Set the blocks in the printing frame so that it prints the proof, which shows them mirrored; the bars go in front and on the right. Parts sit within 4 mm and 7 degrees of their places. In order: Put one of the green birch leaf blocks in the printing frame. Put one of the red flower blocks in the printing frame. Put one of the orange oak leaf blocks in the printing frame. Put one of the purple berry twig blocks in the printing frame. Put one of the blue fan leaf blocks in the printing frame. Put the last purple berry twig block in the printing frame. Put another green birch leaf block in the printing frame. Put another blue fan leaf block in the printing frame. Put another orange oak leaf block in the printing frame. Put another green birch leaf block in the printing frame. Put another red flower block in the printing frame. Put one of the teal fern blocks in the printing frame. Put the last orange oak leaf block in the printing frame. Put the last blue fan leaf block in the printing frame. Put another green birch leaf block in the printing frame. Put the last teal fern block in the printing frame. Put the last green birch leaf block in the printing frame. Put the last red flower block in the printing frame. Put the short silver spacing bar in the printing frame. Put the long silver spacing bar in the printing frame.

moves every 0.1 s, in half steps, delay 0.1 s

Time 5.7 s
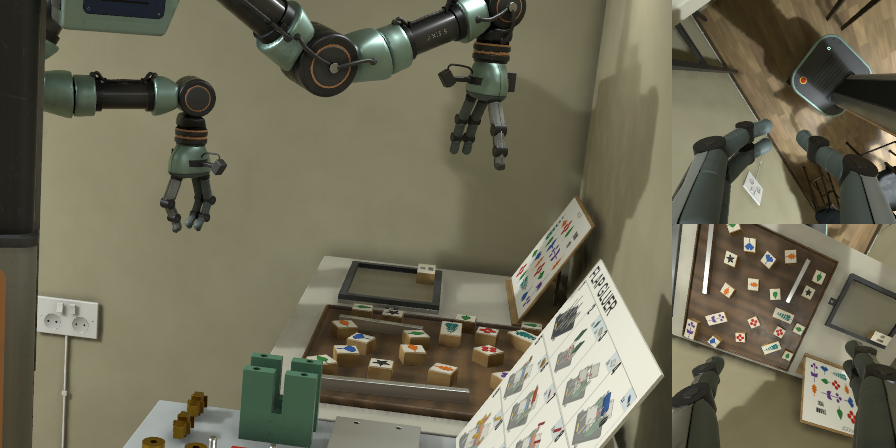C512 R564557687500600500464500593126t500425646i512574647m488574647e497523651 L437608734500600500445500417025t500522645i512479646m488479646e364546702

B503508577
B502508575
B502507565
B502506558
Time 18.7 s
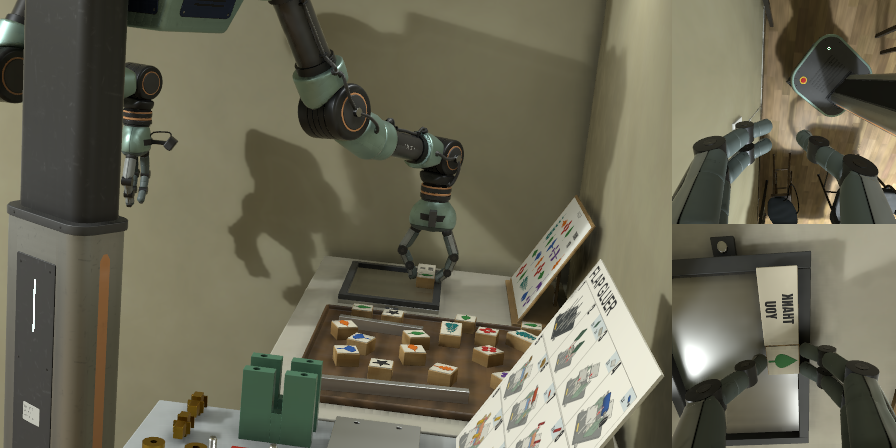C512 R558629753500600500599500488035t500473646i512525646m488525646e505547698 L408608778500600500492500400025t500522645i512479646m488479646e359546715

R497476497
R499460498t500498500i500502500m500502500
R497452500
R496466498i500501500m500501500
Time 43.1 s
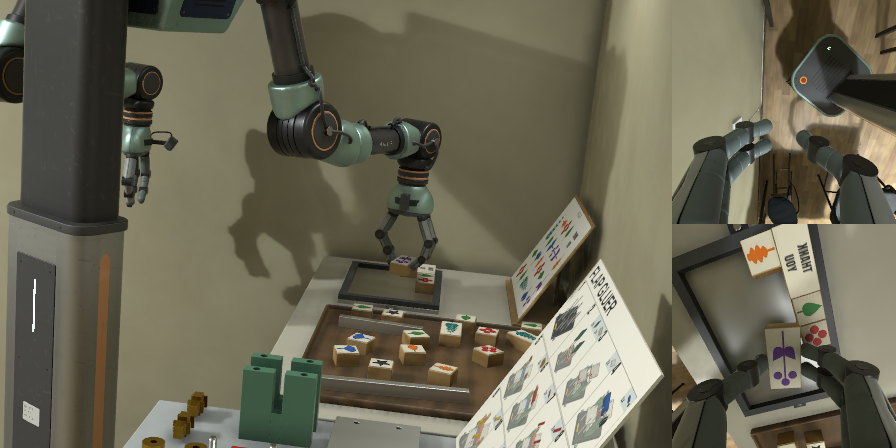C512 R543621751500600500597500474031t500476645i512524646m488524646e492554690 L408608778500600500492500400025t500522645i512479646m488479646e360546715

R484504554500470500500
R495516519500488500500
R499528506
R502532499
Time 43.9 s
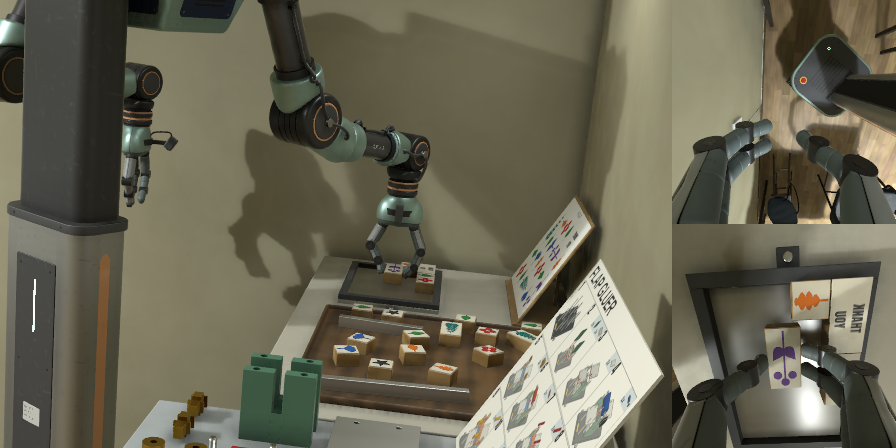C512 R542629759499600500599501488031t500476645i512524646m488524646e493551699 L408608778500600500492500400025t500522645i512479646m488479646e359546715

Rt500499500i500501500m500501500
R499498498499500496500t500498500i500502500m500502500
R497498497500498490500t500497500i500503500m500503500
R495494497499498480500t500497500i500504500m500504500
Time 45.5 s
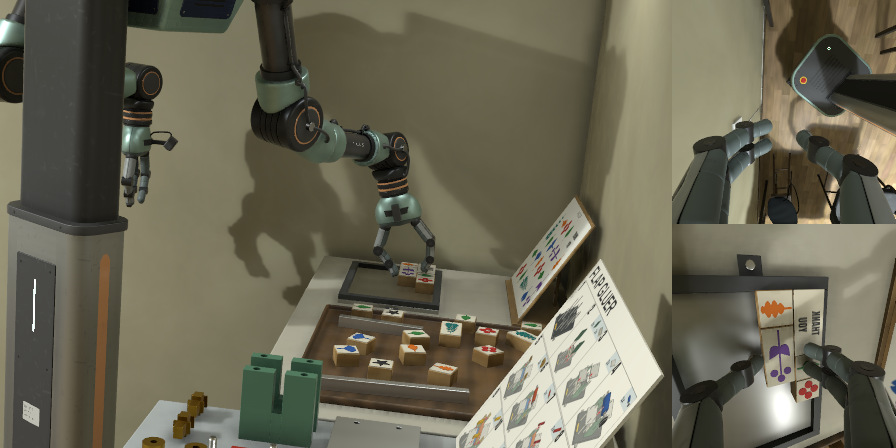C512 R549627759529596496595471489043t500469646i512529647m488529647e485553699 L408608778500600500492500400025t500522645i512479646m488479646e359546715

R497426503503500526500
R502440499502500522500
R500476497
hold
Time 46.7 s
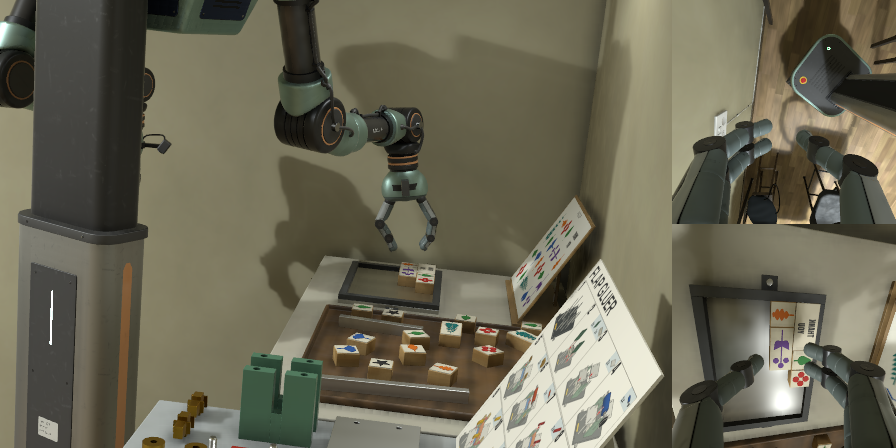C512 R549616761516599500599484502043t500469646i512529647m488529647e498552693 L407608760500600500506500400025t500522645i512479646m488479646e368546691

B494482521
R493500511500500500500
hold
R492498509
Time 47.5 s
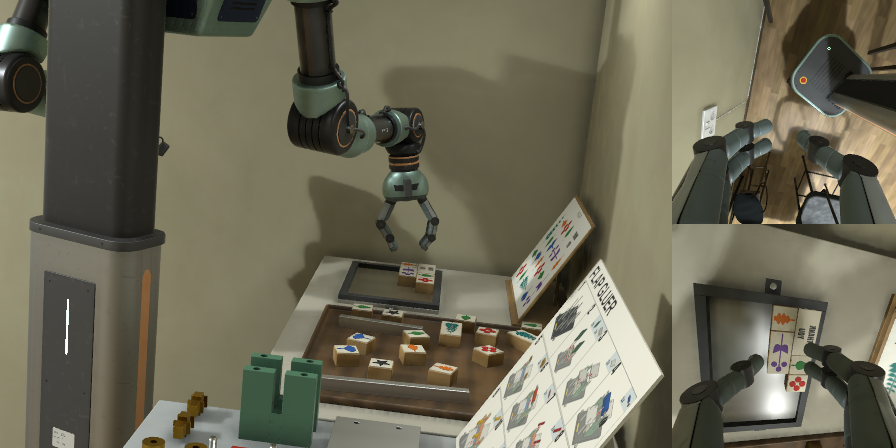C512 R549617762516599501599484506043t500469646i512529647m488529647e501552692 L407608756500600500510500400025t500522645i512479646m488479646e371546686

hold
hold
hold
R513494474500496500500t500498500i500502500m500502500
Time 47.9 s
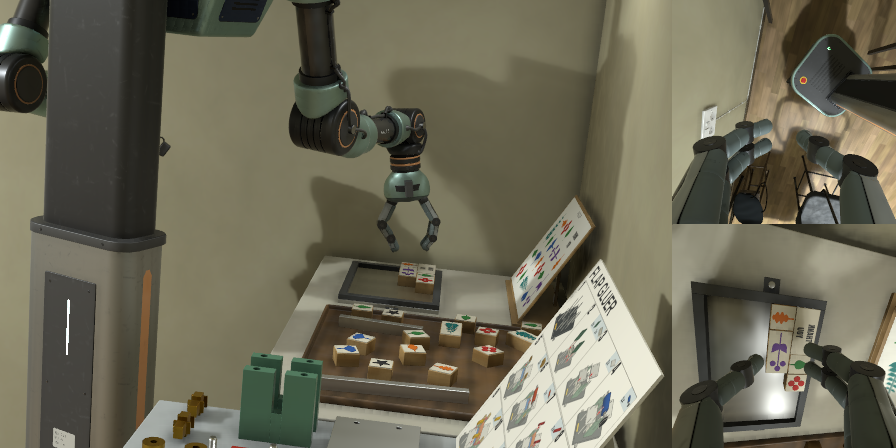C512 R548617763516599501599484506043t500469646i512529647m488529647e501552692 L407609756500600500510500400025t500522645i512479646m488479646e371546686

R530492448501490502500
R546490417500484503500
R555488396500478503500
R559488385498476504500
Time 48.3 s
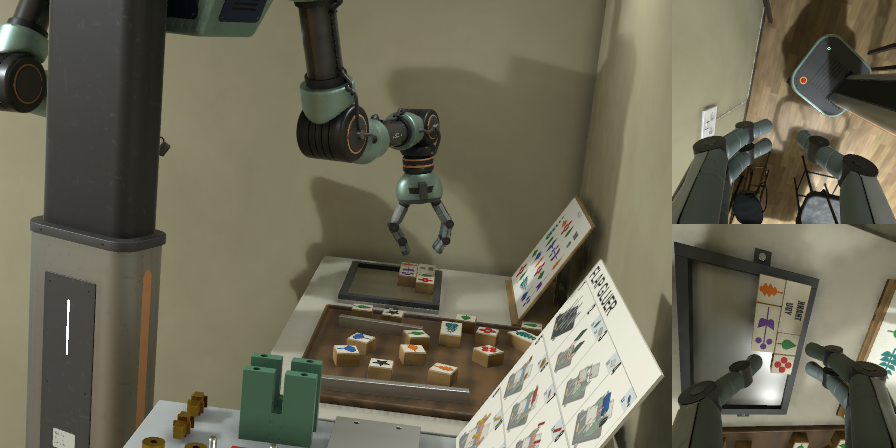C512 R557615748514599502598485516046t500468646i512531647m488531647e508555678 L407608756500600500510500400025t500522645i512479646m488479646e371546686

R561488384499476506500
R558490384499478506500
R555492381500476503500
R551494382500476503500
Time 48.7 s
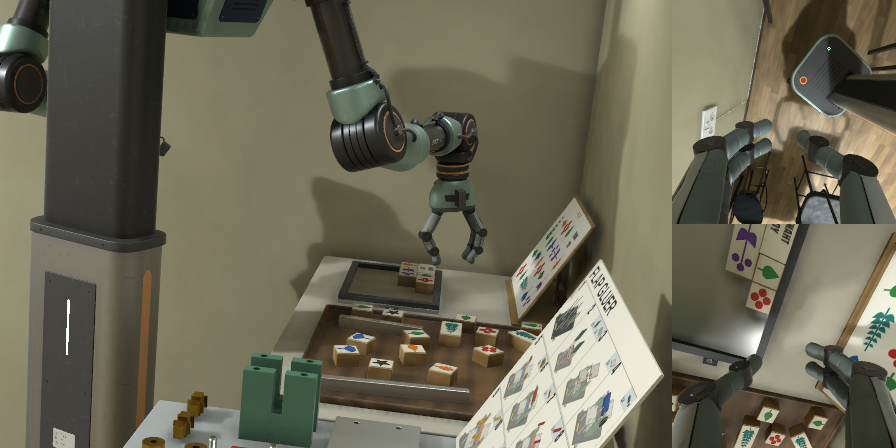C512 R569613724511599504594488533046t500468646i512531647m488531647e522550653 L407608756500600500510500400025t500522645i512479646m488479646e371546686

R549494383498476504500
R547496383498478504500
R545498381498478504500
R544498380498476504500
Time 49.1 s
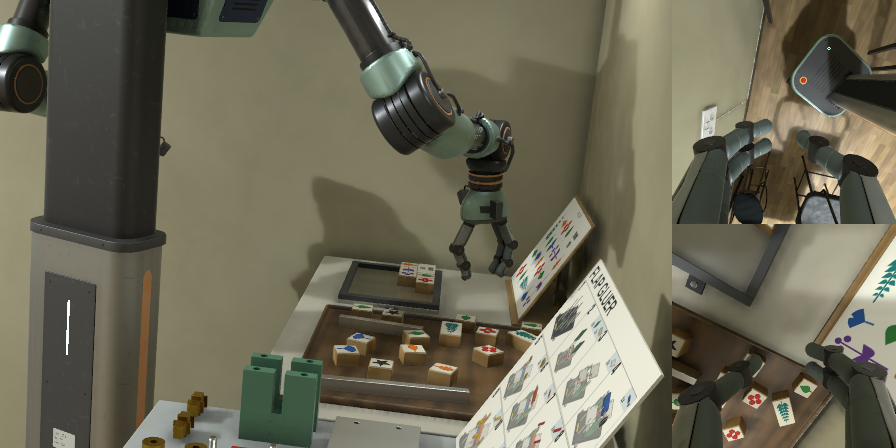C512 R579613700508600505587491548046t500468646i512531647m488531647e536533631 L407608756500600500510500400025t500522645i512479646m488479646e371546686

R544500380498476504500
R540502381497478503500
R539504376497476503500
R536504379497476503500
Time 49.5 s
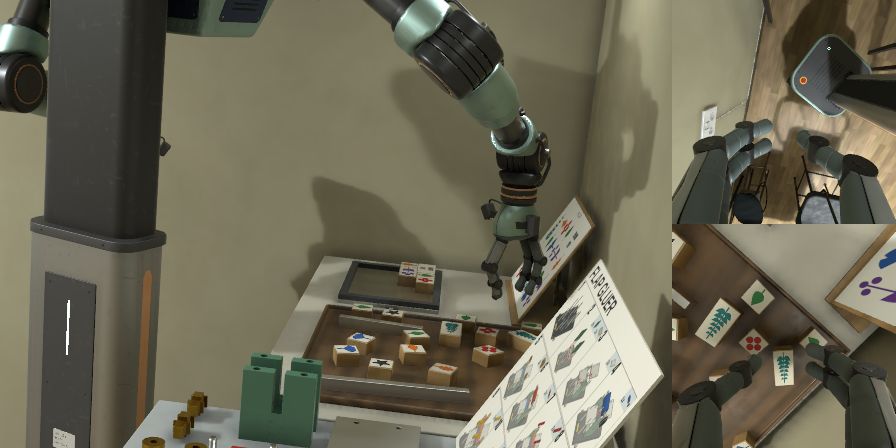C512 R588614675505600504578494562046t500468646i512531647m488531647e548510619 L408608756500600500510500400025t500522645i512479646m488479646e371546686

R534506380498478504500
R532508377497478503500
R530510375497476503500
R528510375497476503500
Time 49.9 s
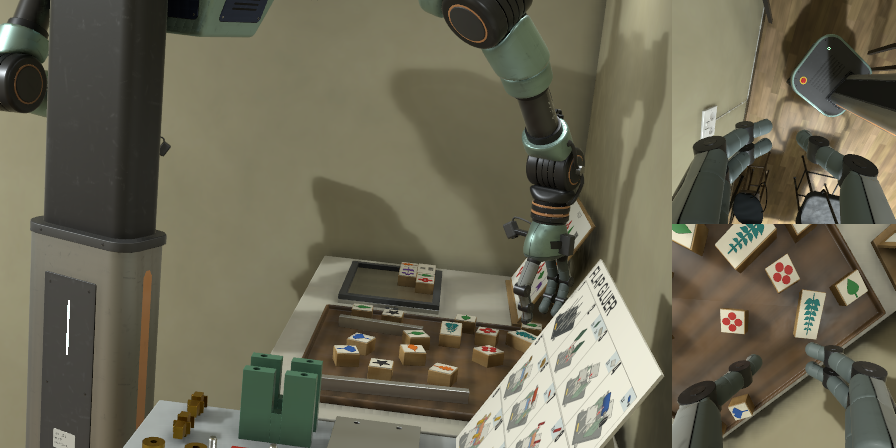C512 R595616650502600503567497574046t500468646i512531647m488531647e553495619 L408608756500600500510500400025t500522645i512479646m488479646e371546686

R524510377497476503500
R522512377497476503500
R518514385497478503500
R510512417498484501500
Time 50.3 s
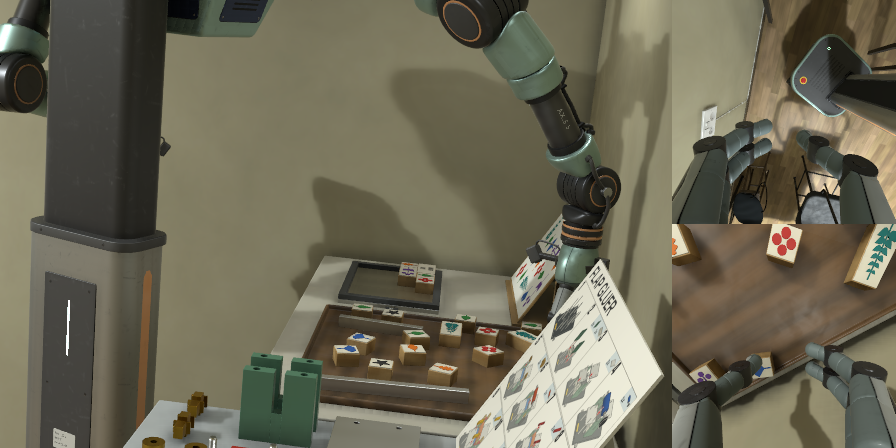C512 R600619625500600501554499584046t500468646i512531647m488531647e549500615 L407608756500600500510500400025t500522645i512479646m488479646e370546686

R504506448497490500500
R501502476497494500500
hold
hold
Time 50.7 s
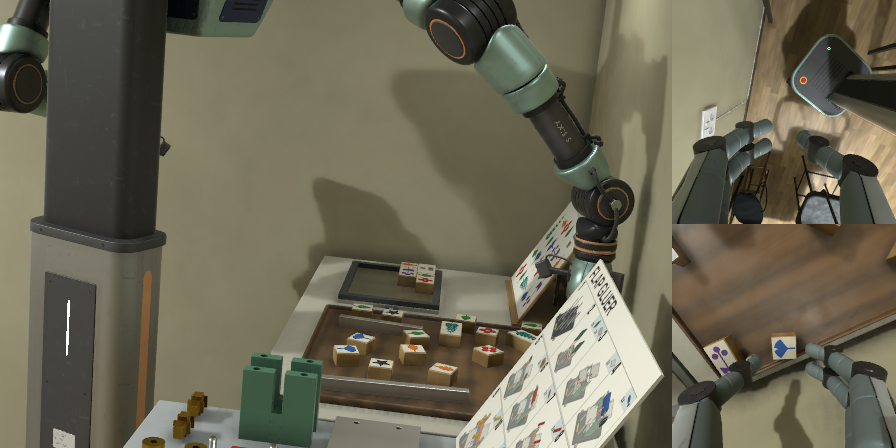C512 R601620618499600500550500587046t500468646i512531647m488531647e547503615 L407608756500600500510500400025t500522645i512479646m488479646e370546686

hold
R500522500
R500544500
R495552504
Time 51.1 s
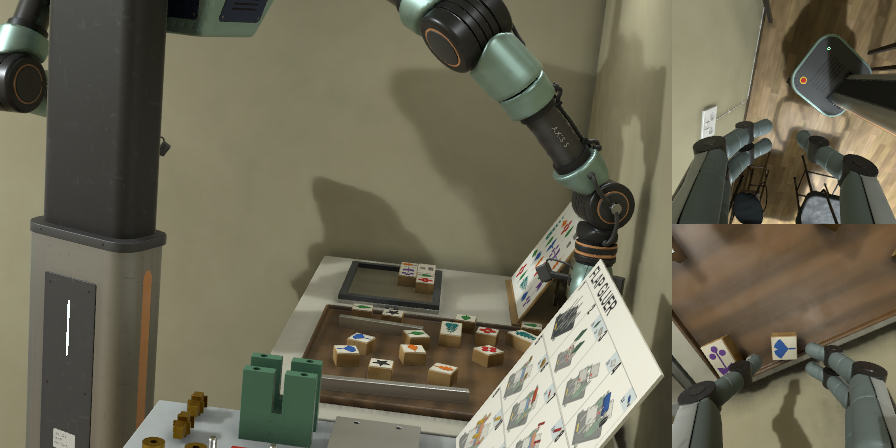C512 R601625618499600500550500586046t500468646i512531647m488531647e544511616 L407608756500600500510500400025t500522645i512479646m488479646e370546686

R497538503t500504500i500496500m500496500
R497526503t500505500i500495500m500495500
R498512501t500505500i500495500m500495500
Rt500505500i500495500m500495500
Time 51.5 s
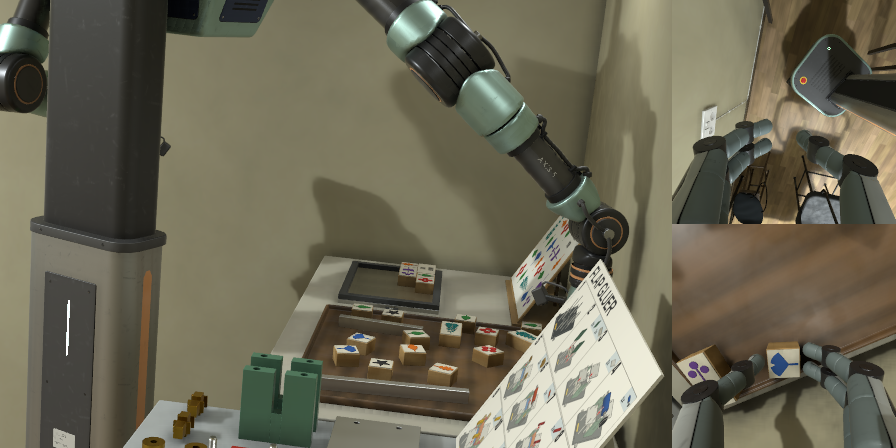C512 R601631618499600500550500587038t500472646i512527647m488527647e542519620 L407608756500600500510500400025t500522645i512479646m488479646e370546686

Rt500503499i500498499m500497499
Rt500511497i500492498m500492498
R498494501t500517494i500488496m500487496
R498482501t500517494i500487496m500487496
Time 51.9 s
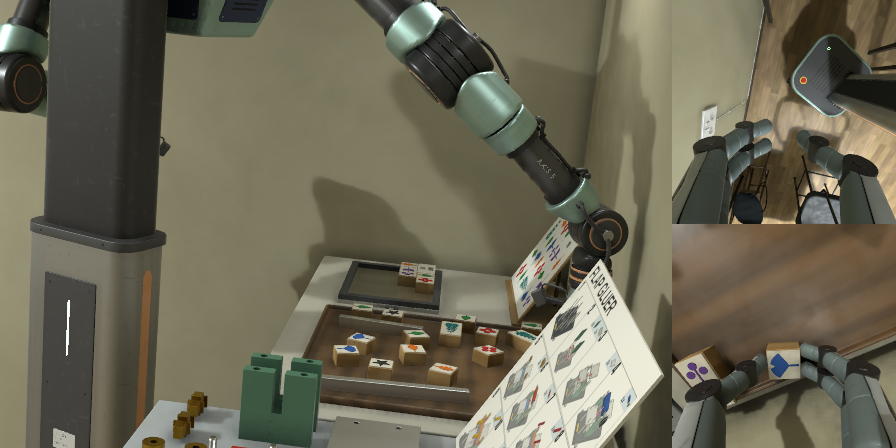C512 R601631618499600500550500587031t500476645i512524646m488524646e542519620 L407608756499600500510500400025t500522645i512479646m488479646e370546686

R500468500t500515495i500487497
R500454500i500488497m500488497
R498450501t500514496i500489497
R496466501t500513496i500489497m500489497
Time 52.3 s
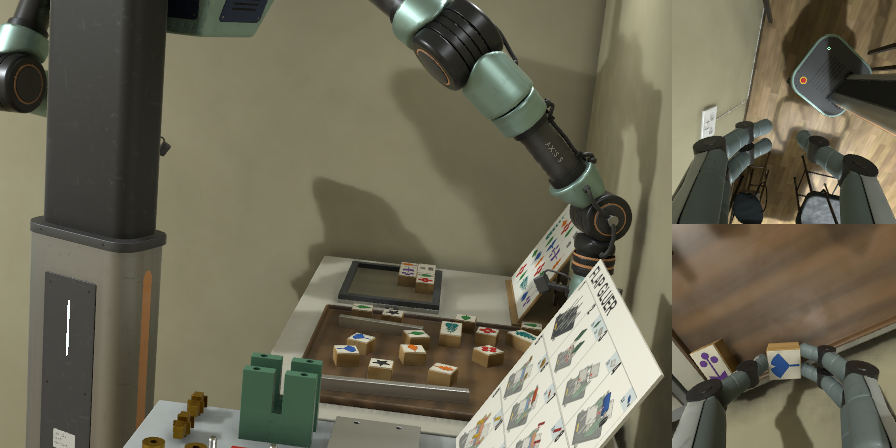C512 R601624618500600500550500587030t500476645i512524646m488524646e544512617 L407608756500600500510500400025t500522645i512479646m488479646e370546686

Ri500490497
Rt500512496m500490497
Ri500491498m500491498
R497498505t500511497
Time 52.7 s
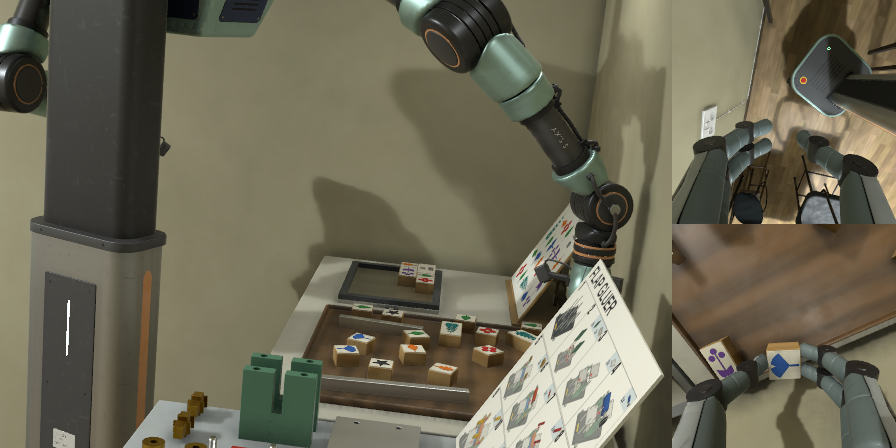C512 R601622618500600500550500587030t500476645i512524646m488524646e546506615 L407608756499600500510500400025t500522645i512479646m488479646e370546686

R487494526500498500500
R475492551500496500500
R460490584500492500500t500510497i500492498
R447490610500490500500m500492498
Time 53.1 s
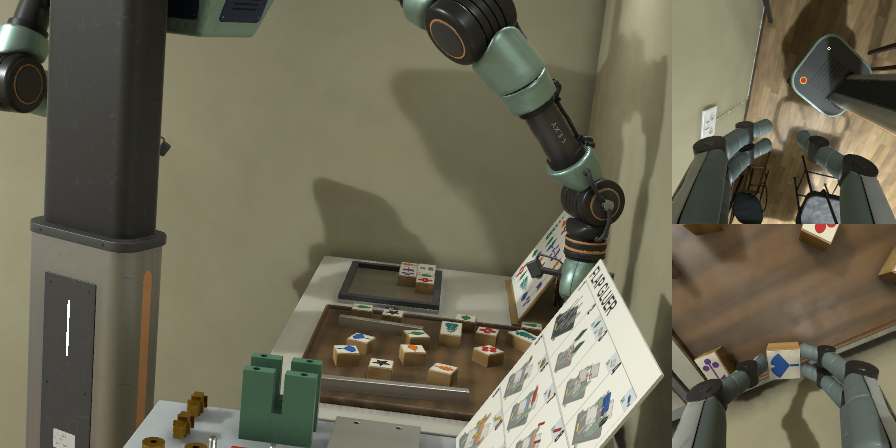C512 R597621627500600500548500588031t500476645i512524646m488524646e548501615 L407608756500600500510500400025t500522645i512479646m488479646e370546686

R440488623500488500500
R440490623500488500500t500509497i500493498
R441490625501488502500m500493498
R443492621501490502500
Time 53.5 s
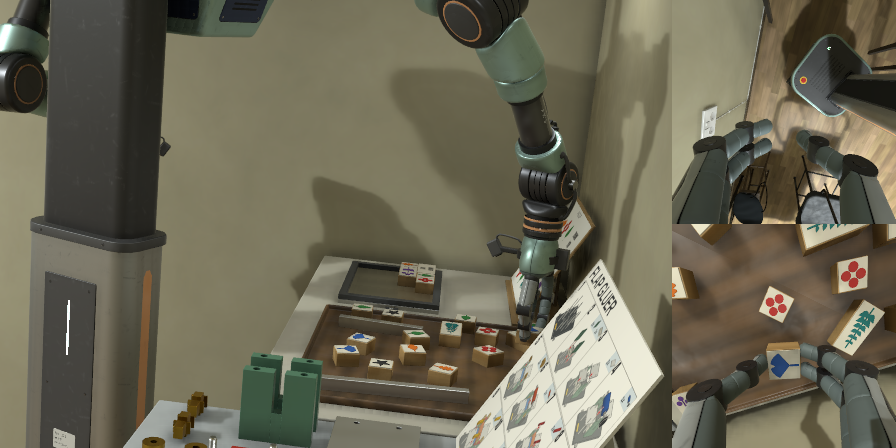C512 R585619653499600500540501592031t500476645i512524646m488524646e550499616 L407608756499600500510500400025t500522645i512479646m488479646e371546686

R443494621502490499500
R442496622502488499500
R443498621500488500500
R443498621500488500500
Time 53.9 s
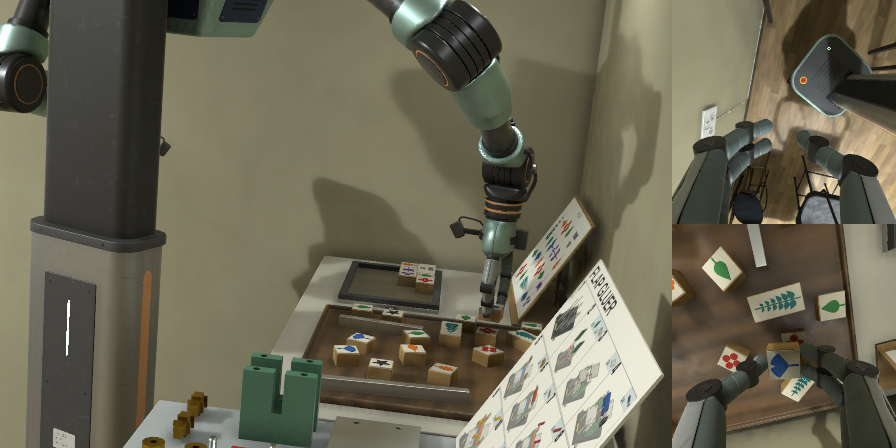C512 R573619677500600500532500595031t500476645i512524646m488524646e540518618 L407608756500600500510500400025t500522645i512479646m488479646e371546686

R441500625500488500500
R443500621500488500500
R440502623500488500500
R440504620500488500500
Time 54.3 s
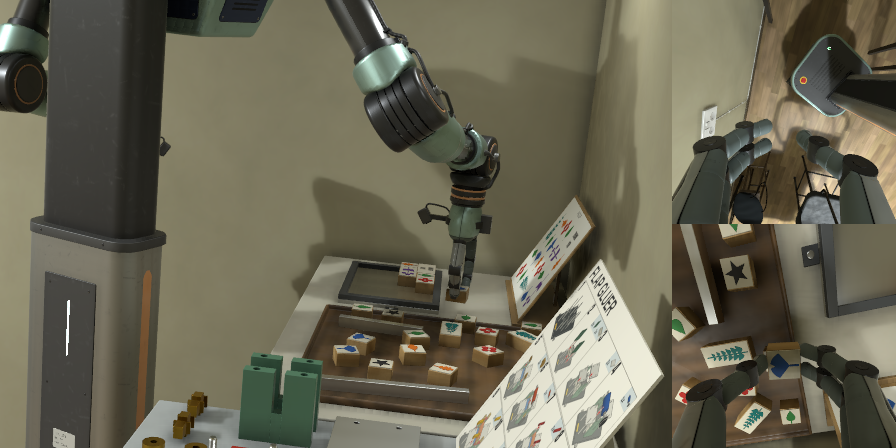C512 R562619702499600500524500597031t500476645i512524646m488524646e526542634 L407608756499600500510500400025t500522645i512479646m488479646e371546686

R440506623500488500500
R442506622502488499500
R442506619502488499500
R446506608499490498500
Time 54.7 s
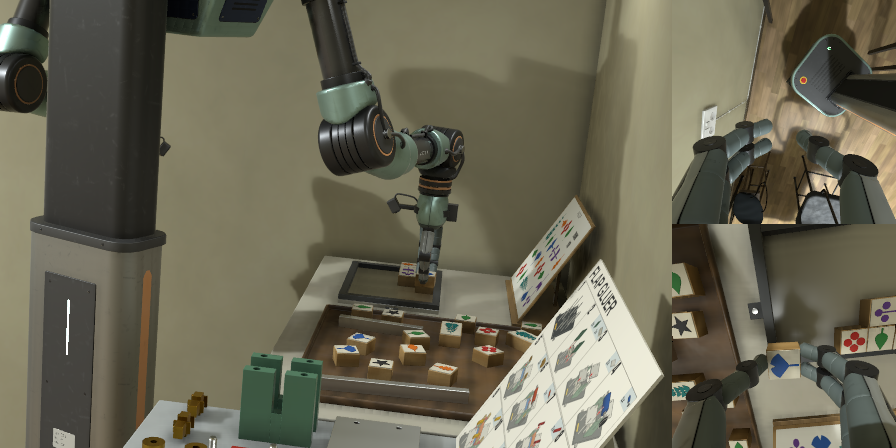C512 R550621727500600501516500599031t500476645i512524646m488524646e511555658 L407608756500600500510500400025t500522645i512479646m488479646e371546686

R459504582500492500500
R476506550
R491518520
R499528506
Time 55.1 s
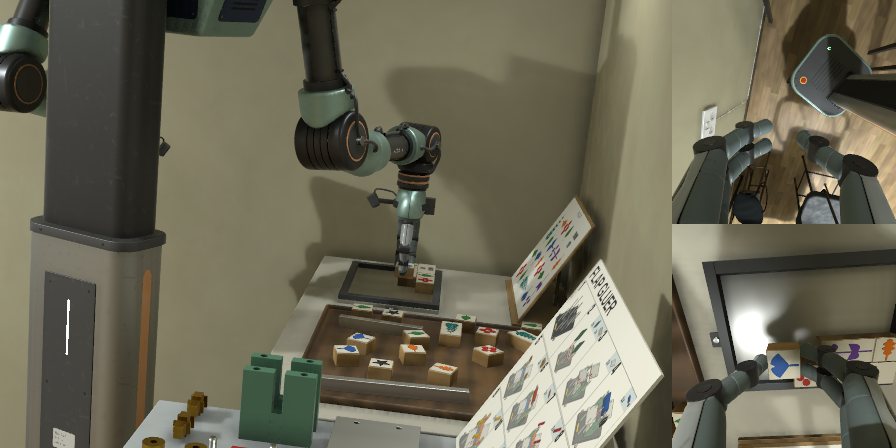C512 R544623740499600500512500599031t500476645i512524646m488524646e505556672 L407608756500600500510500400025t500522645i512479646m488479646e371546686

R503532497
R503528497
R502520499
R502512499t500508498i500494498m500494498
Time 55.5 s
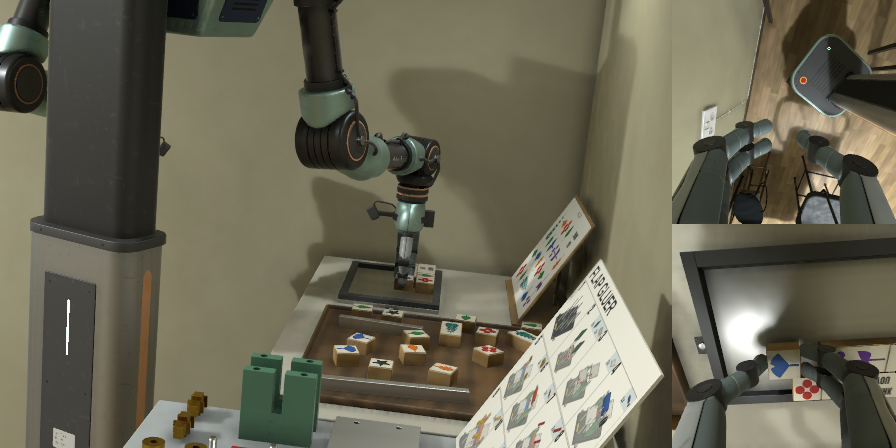C512 R545629740499600500512500599031t500476645i512524646m488524646e505556673 L407608756500600500510500400025t500522645i512479646m488479646e371546686

Rt500503500i500498500m500498500
R499502498t500499500i500501500m500501500
R497498497502498499500t500498500i500502500m500502500
R497498497509498498500t500497500i500503500m500503500
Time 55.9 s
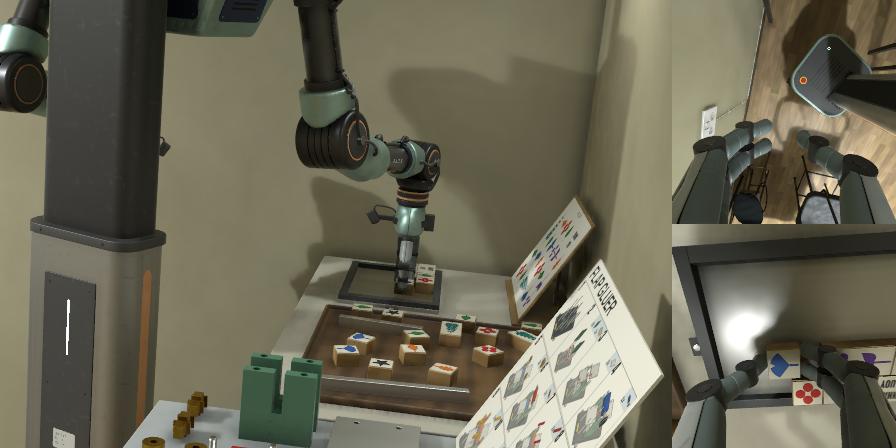C512 R545630740500600501512499599034t500474645i512525646m488525647e505556673 L407608756500600500510500400025t500522645i512479646m488479646e371546686

R496494495520500496500t500497500i500503500m500503500
R495492494530500496500i500503500m500503500
R494490492536500497500t500498500
R496490495536500497500
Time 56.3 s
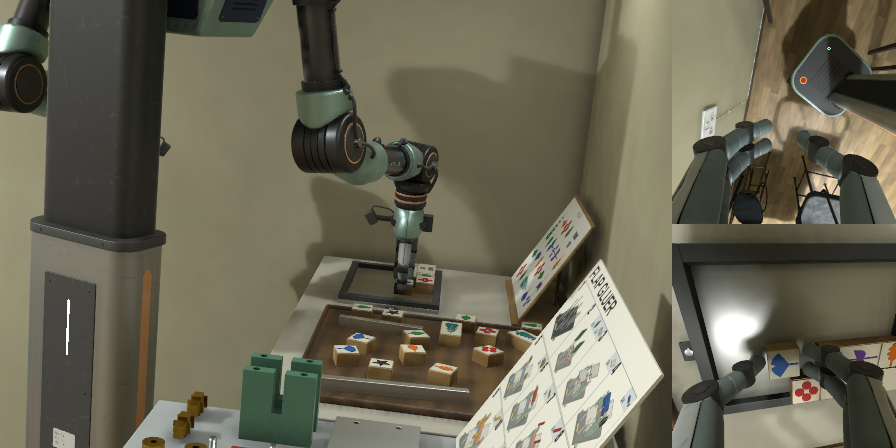C512 R545629740502598519511481598040t500471645i512528646m488528647e504557662 L407608756500600500510500400025t500522645i512479646m488479646e371546686

R500492510524500498500t500499500i500501500m500501500
R509496527
R512498534502500499500
R511500532
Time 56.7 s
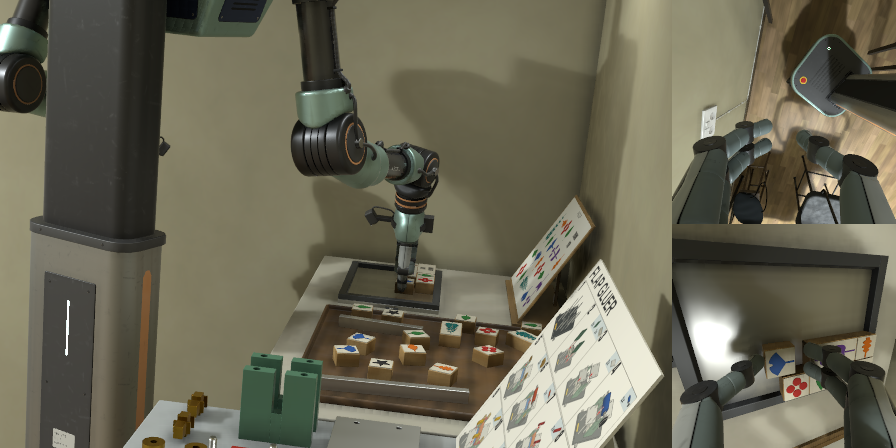C512 R546628744503596529511471595042t500470645i512529646m488529647e504556660 L407608756500600500510500400025t500522645i512479646m488479646e371546686

R505498522
R503496510
R502492499
R499484493498500501500
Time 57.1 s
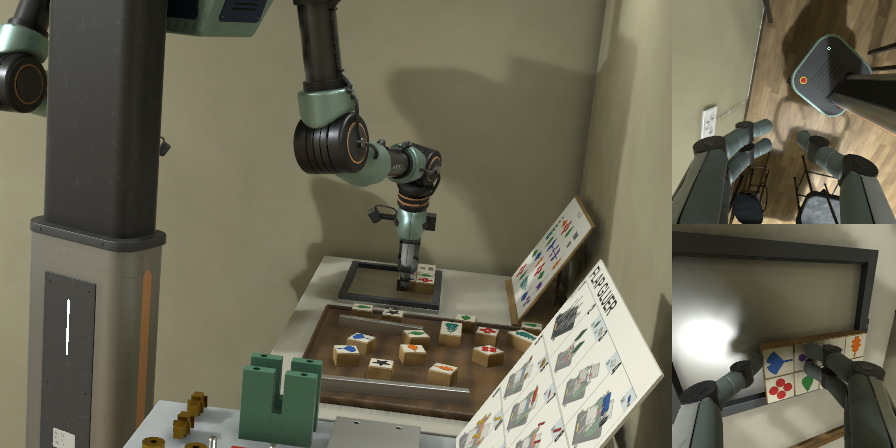C512 R547627747503596529511471595043t500469646i512529646m488529647e505556663 L407608756500600500510500400025t500522645i512479646m488479646e371546686

R498464494486500501500
R497450497474500503500
R498462501478500502500
hold
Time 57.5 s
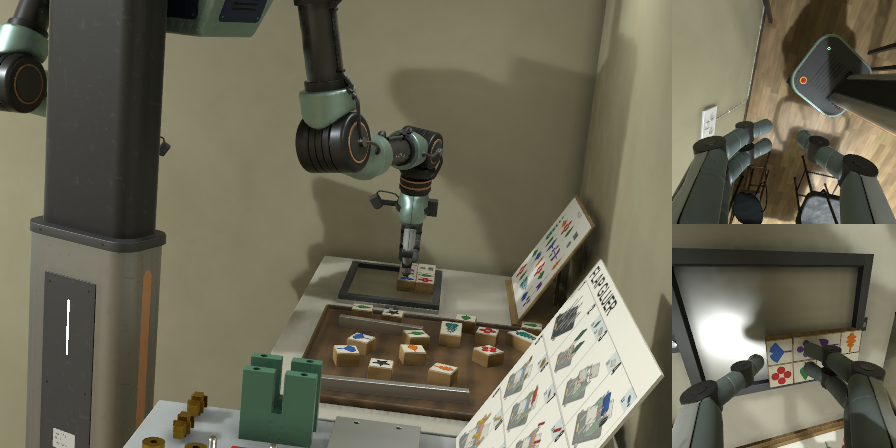C512 R547620746502599517512483598042t500470646i512529646m488529647e506556667 L407608756500600500510500400025t500522645i512479646m488479646e371546686

R497498497
hold
R503496495t500498500i500502500m500502500
R521494481
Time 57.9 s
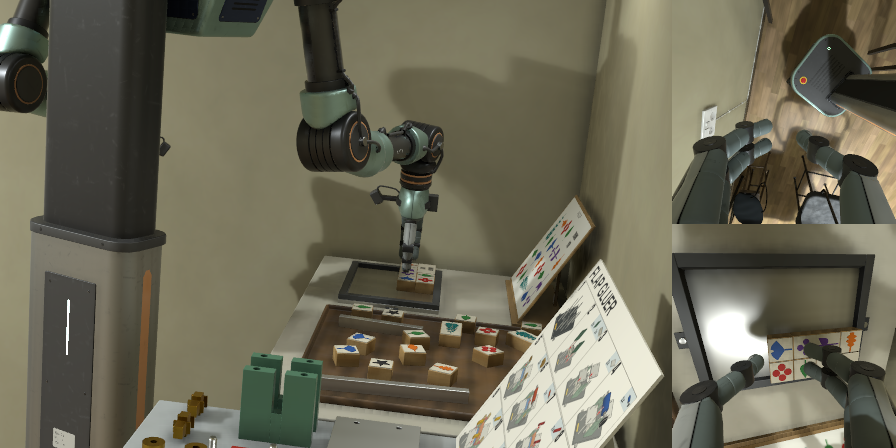C512 R547620745502599516512484598043t500469646i512529646m488529647e506556668 L407608756500600500510500400025t500522645i512479646m488479646e371546686

R544492462
R570490433497502500500
R586486415496502501500
R591484403
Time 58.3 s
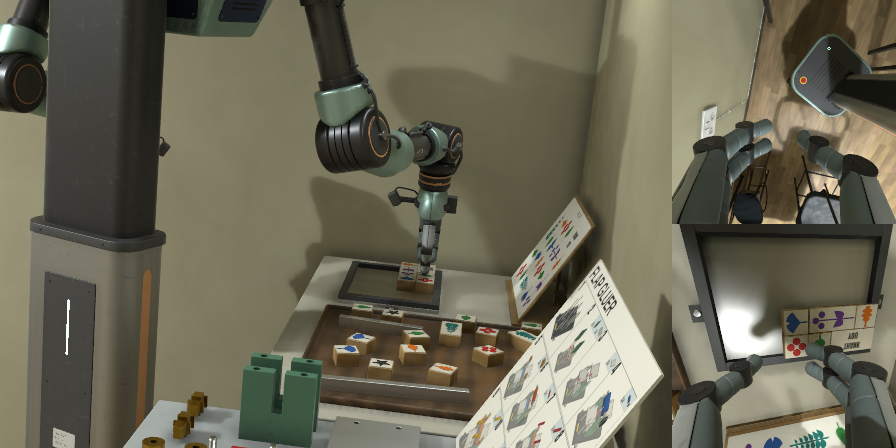C512 R560618734502599514512486598046t500468646i512531646m488531647e518552658 L407608756500600500510500400025t500522645i512479646m488479646e371546686

R587486401497500500500
R579488398497502500500
R573488400496502501500
R568488396496502501500
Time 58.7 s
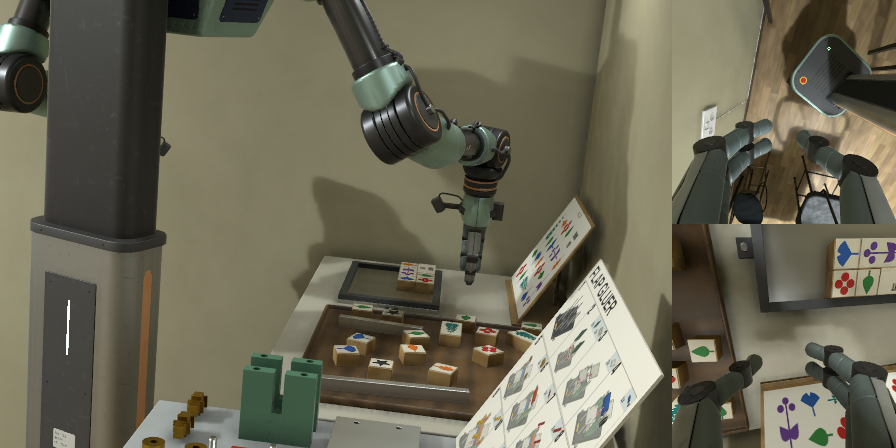C512 R575616716501599513513487598046t500468646i512531646m488531647e530544645 L408608756500600500510500400025t500522645i512479646m488479646e371546686

R562490396
R557492392497502500500
R553494390496502501500
R546494388
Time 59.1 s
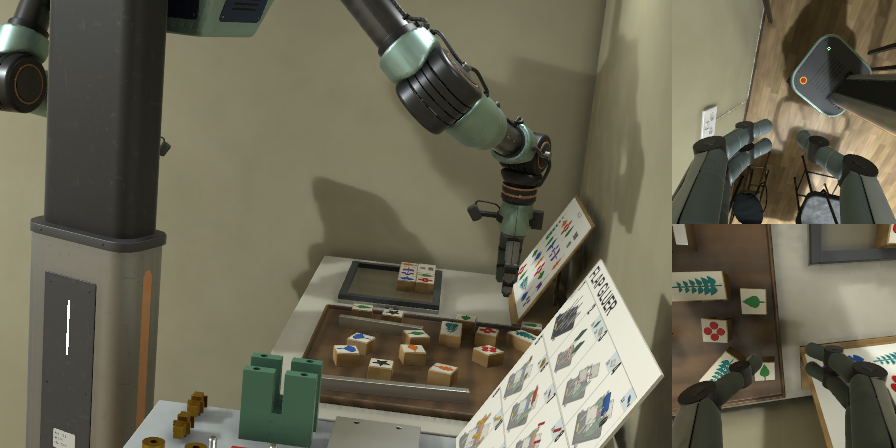C512 R589615691501600510515490598046t500468646i512531646m488531647e543526629 L408608756500600500510500400025t500522645i512479646m488479646e371546686

R540496388496500501500
R534496386494500499500
R528498385
R519500384497502500500
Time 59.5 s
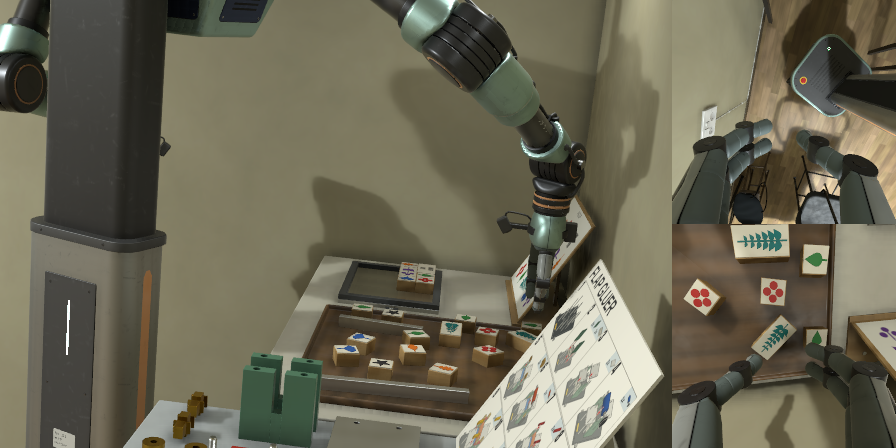C512 R597614668501600507515493599046t500468646i512531646m488531647e549509621 L408608756500600500510500400025t500522645i512479646m488479646e371546686

R517502381496502501500
R510502382496502501500
R506504377496502501500
R499504375
